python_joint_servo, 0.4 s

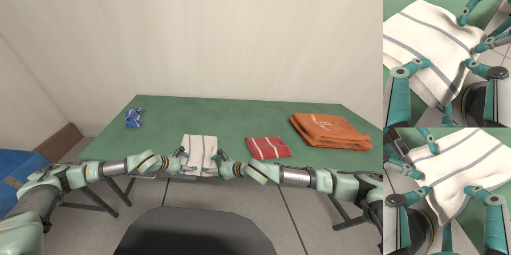R joints 64 46 -95 119 -157 41 -32, 478 -62 807, 43 61 -67, 51 -77 -38, 75, tips 0 -46 146, 40 23 147, -39 23 147. L joints 52 45 -78 118 -151 49 -50, 481 58 807, 42 -61 -67, -52 -77 37, 74, tips 0 46 147, 39 -22 147, -39 -22 147. Torso joints 335. Base. Head 5 40. Camera 110 7 1379, 76 7 -65, 9 -100 0
right.servo_j([1.119, 0.811, -1.664, 2.079, -2.732, 0.720, -0.565])
right.gripper.move(0.075)
right.move_thumb(0.000, -0.046, 0.146)
right.move_index(0.040, 0.023, 0.147)
right.move_middle(-0.039, 0.023, 0.147)
left.servo_j([0.900, 0.793, -1.365, 2.064, -2.634, 0.852, -0.868])
left.gripper.move(0.074)
left.move_thumb(0.000, 0.046, 0.147)
left.move_index(0.039, -0.022, 0.147)
left.move_middle(-0.039, -0.022, 0.147)
torso.move(0.335)
base.move(0.000, 0.000, 0.000)
head.move(0.086, 0.699)

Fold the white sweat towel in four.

right.servo_j([1.121, 0.826, -1.664, 2.093, -2.728, 0.719, -0.568])
right.gripper.move(0.044)
right.move_thumb(0.000, -0.031, 0.144)
right.move_index(0.021, 0.012, 0.143)
right.move_middle(-0.021, 0.012, 0.143)
left.servo_j([0.899, 0.807, -1.363, 2.081, -2.632, 0.854, -0.868])
left.gripper.move(0.059)
left.move_thumb(0.000, 0.040, 0.147)
left.move_index(0.033, -0.019, 0.147)
left.move_middle(-0.034, -0.019, 0.146)
